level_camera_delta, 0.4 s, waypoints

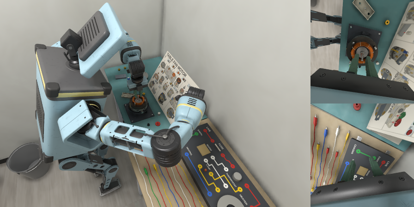R 192 782 558, 0 100 -1, 48 1 88, 42. L -83 797 771, 0 100 0, 92 0 39, 21. Base. Camera 1794, 2 75 66, 100 -3 0

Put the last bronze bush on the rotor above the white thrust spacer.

R500500500 L509468538506520501511 B500500500
